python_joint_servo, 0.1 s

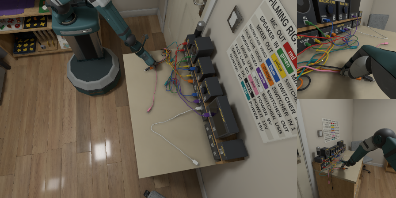R joints -51 42 99 -11 50, 460 550 24, -13 57 -81, 97 23 0, 0, tips 15 41 125, 17 51 125, 6 44 69. Torso joints 506. Base. Camera 1091 352 996, -37 10 -92, 17 98 4
arm.servo_j([-0.890, 0.735, 1.727, -0.189, 0.880])
arm.gripper.move(0.000)
arm.move_thumb(0.015, 0.041, 0.125)
arm.move_index(0.017, 0.051, 0.125)
arm.move_middle(0.006, 0.044, 0.069)
torso.move(0.506)
base.move(0.000, 0.000, 0.000)

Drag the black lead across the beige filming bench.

arm.servo_j([-0.890, 0.734, 1.723, -0.178, 0.868])
arm.move_thumb(0.018, 0.067, 0.113)
arm.move_index(0.022, 0.027, 0.114)
arm.move_middle(0.006, 0.044, 0.066)
